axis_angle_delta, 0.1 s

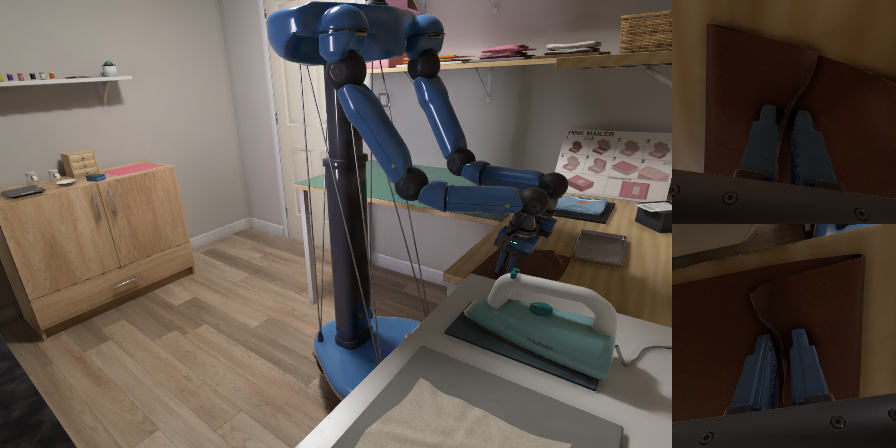R 508 -66 820, -24 0 -97, -97 -1 24, 16. L 512 111 820, -24 0 -97, 97 1 -24, 16. Base. Camera 831 -1129 1380, -63 69 -36, 76 65 -6

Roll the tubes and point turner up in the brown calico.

right position: 0.0 0.0 0.7; rotation: -0.08 -1.00 0.00 1.7
left position: -0.1 0.0 0.8; rotation: -0.02 -1.00 0.00 2.2
base: 0.0 0.0 0.0
